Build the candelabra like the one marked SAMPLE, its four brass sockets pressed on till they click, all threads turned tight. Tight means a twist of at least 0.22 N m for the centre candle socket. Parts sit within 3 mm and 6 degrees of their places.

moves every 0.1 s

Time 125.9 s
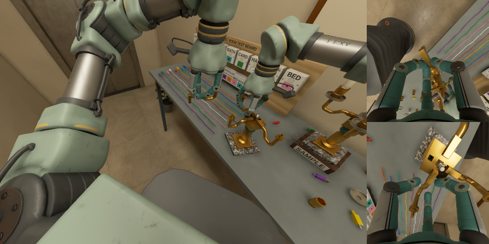C547 R564580341504600501402504483034t500475646i522514646m479512646e598524280 L512555329495599509479490597005t500515646i506493643m496494643e451517340

R506461487500494500500i511502503
R511454479500490500500t500491500i509504500m492505500
R516453470499485500500t500485500i508506499m487508500
R521459459499482501500i505505498
R526468450499480501500
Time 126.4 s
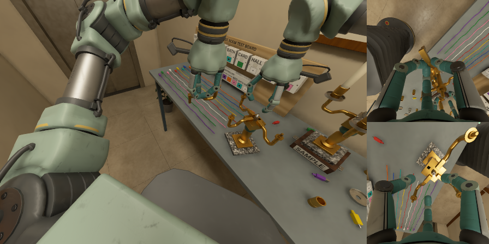C547 R569564332503600501406503466061t500461647i534520647m468519647e602514273 L512555330495599509479490597005t500515646i506493643m496494643e451517340

R530477443499478501500
R532483439499478501500
R533486437499478501500
R532488437499478501500
R532489439499479501500
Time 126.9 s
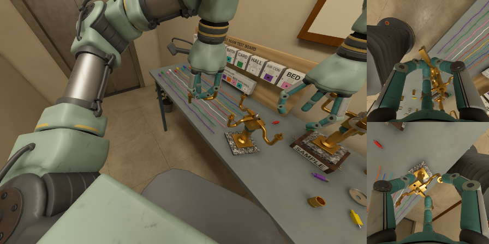C547 R582558309501600501420502440064t500460647i535520646m466520646e618509252 L512555330495599509479490597005t500515646i506493643m496494643e450517340

R530489441499479501500
R526490449499482501500
R519492461499486500500
R512495474499491500500
hold
